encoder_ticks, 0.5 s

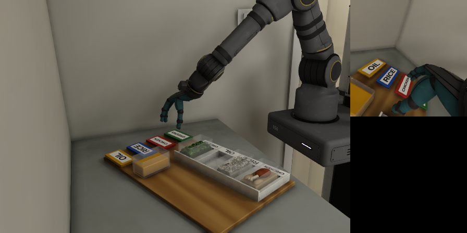R joints -19 23 -21 112 -52 29 123, 536 -77 120, 31 10 -95, 30 -95 0, 70, tips 13 -2 104, 18 81 105, 4 81 105. Torso joints 530. Base. Camera 781 806 467, -27 -90 -34, -95 30 -5
1829,2304,1805,3326,1457,2375,3446,70,13,-2,104,18,81,105,4,81,105,530,0,0,2048

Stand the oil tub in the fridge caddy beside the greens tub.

1827,2479,1895,3058,1555,2455,3371,70,13,-2,104,18,81,105,4,81,105,530,0,0,2048
